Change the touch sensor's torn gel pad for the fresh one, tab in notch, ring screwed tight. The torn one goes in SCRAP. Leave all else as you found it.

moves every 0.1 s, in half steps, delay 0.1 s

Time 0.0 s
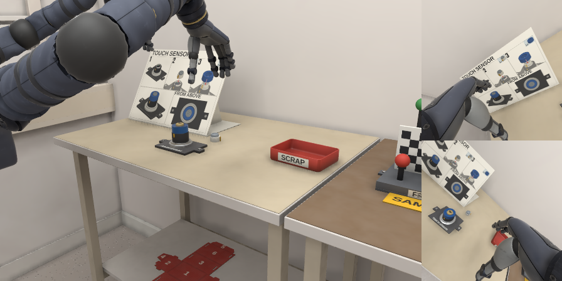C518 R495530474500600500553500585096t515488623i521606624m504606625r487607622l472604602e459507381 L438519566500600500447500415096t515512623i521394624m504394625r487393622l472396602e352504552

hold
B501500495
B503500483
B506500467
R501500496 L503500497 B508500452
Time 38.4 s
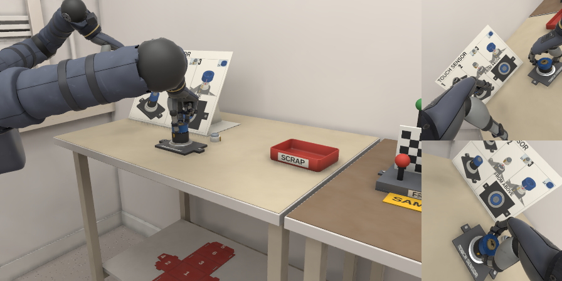C518 R474573518500600500512500599042t515518624i524575625m506574625r490541557l479541551e477519414 L422537549500600500418500442096t515512623i521394624m504394625r487393622l472396602e347516589

R500500500499422502500t501524494r500502499e508552514
R500498500499420502500
R501500498500412500500
R499500497500404500500t501525494
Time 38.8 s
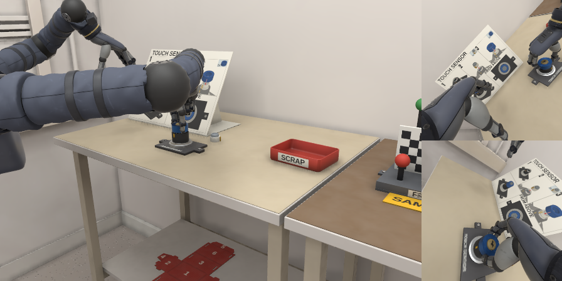C518 R474573518500600500453500588042t515518624i524575625m506574625r490543556l478542551e478529420 L422537549500600500418500442096t515512623i521394624m504394625r487393622l472396602e347516589

R498500499500398500500
R500500500500400500500e485508593
R500498500500418500500
R498498499500440500500
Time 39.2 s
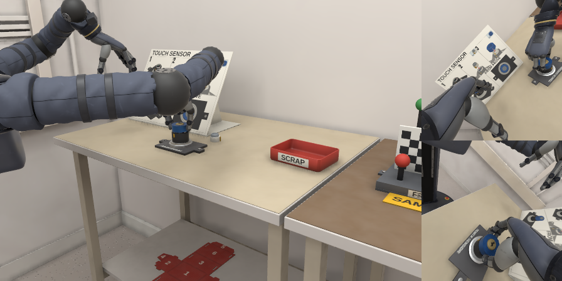C518 R474573518500600500407500537042t514518624i524575625m506575625r490543556l478542551e476532438 L422537549500600500418500442096t515512623i521394624m504394625r487393622l472396602e347515589

R499496497500464500500
R501494498500482500500t503526494
R500494500499492497500
hold
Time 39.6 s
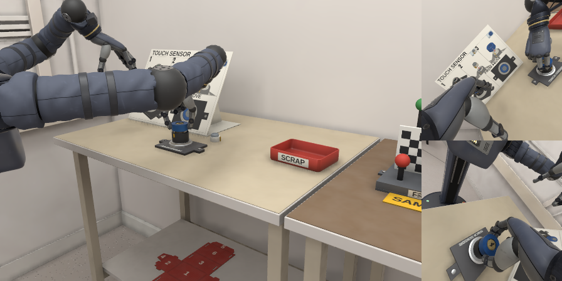C518 R474572518500600500402500519042t514518624i524575625m506574625r490543556l478542551e474532444 L422537549500600500418500442096t515512623i521394624m504394625r487393622l472396602e347516589

R500500500
hold
hold
hold
R500480500
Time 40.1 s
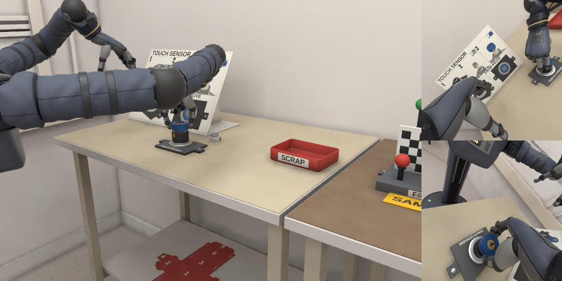C518 R474572518500600500402500519042t514518624i524575625m506574625r490543556l478542551e474532444 L422537549500600500418500442096t515512623i521394624m504394625r487393622l472396602e347516589

R497460501
R490442509e494466510
R480438518e490464520
R460470536e488482532
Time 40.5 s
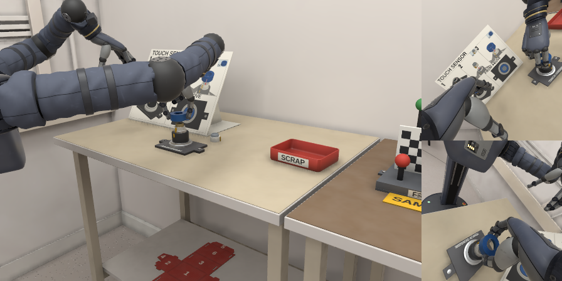C518 R472561520500600500402500519042t515518624i524575625m506574625r490543556l478542551e473526447 L422537549500600500418500442096t515512623i521394624m504394625r487393622l472396602e348516589

R441512552e486504535
R434536558e484516541
R436540559e481518544
R437544557e478524545
